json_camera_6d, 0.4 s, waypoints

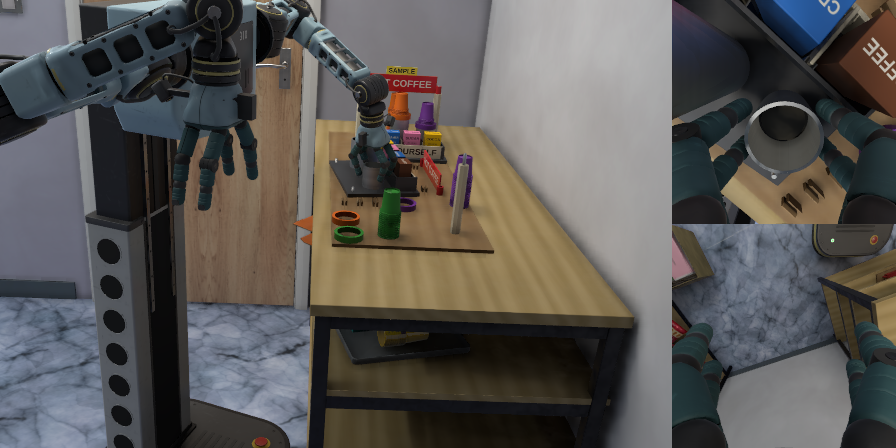R -157 -56 917, -6 92 39, 35 -34 87, 112, tips 19 -66 131, 19 66 131, -19 66 131, -19 -66 131. L 98 -136 1792, 6 86 51, 77 28 -57, 51, tips 19 33 130, 19 -33 131, -19 -34 131, -19 34 131. Base. Camera 619, 6 -92 -39
{"right": {"position": [-0.157, -0.056, 0.917], "rotation": [-0.936, -0.183, 0.301, 0.348, -0.344, 0.872], "gripper": 0.112, "thumb": [0.019, -0.066, 0.131], "index": [0.019, 0.066, 0.131], "middle": [-0.019, 0.066, 0.131], "ring": [-0.019, -0.066, 0.131]}, "left": {"position": [0.098, -0.136, 1.792], "rotation": [0.636, -0.431, 0.640, 0.769, 0.284, -0.573], "gripper": 0.051, "thumb": [0.019, 0.033, 0.130], "index": [0.019, -0.033, 0.131], "middle": [-0.019, -0.034, 0.131], "ring": [-0.019, 0.034, 0.131]}, "base": [0.000, 0.000, 0.000]}

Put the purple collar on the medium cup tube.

{"right": {"position": [-0.157, -0.056, 0.917], "rotation": [-0.936, -0.183, 0.301, 0.348, -0.344, 0.872], "gripper": 0.112, "thumb": [0.019, -0.066, 0.131], "index": [0.019, 0.066, 0.131], "middle": [-0.019, 0.066, 0.131], "ring": [-0.019, -0.066, 0.131]}, "left": {"position": [0.101, -0.171, 1.776], "rotation": [0.636, -0.431, 0.640, 0.769, 0.284, -0.573], "gripper": 0.052, "thumb": [0.019, 0.034, 0.131], "index": [0.019, -0.034, 0.131], "middle": [-0.019, -0.035, 0.131], "ring": [-0.019, 0.034, 0.131]}, "base": [0.000, 0.000, 0.000]}
